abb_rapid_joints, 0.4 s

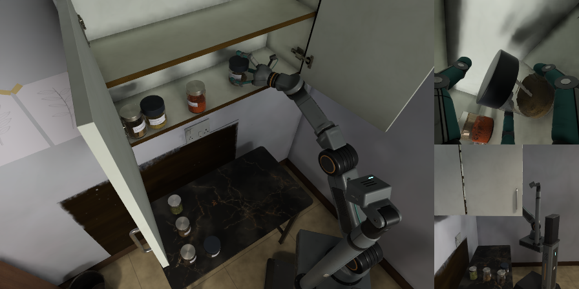R joints -40 37 39 47 37 116, 583 591 776, 39 92 -8, -3 -7 -100, 102, tips 0 -69 147, 45 31 149, -44 31 149. Torso joints 572. Camera -375 459 1461, 61 15 -78, 23 -97 0
MoveAbsJ [-40.2,36.7,39.2,47.5,37.5,115.6], vmax, fine, tool0;
g_MoveTo 101.9;
Set_thumb [0.0,-68.6,146.7];
Set_index [44.8,31.2,149.1];
Set_middle [-43.6,31.1,149.1];
Set_torso [571.9];

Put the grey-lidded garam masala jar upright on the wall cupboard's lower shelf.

MoveAbsJ [-40.3,36.9,39.4,47.2,37.6,115.7], vmax, fine, tool0;
g_MoveTo 107.5;
Set_thumb [0.0,-68.9,146.7];
Set_index [38.2,45.4,146.8];
Set_middle [-40.5,42.1,147.7];
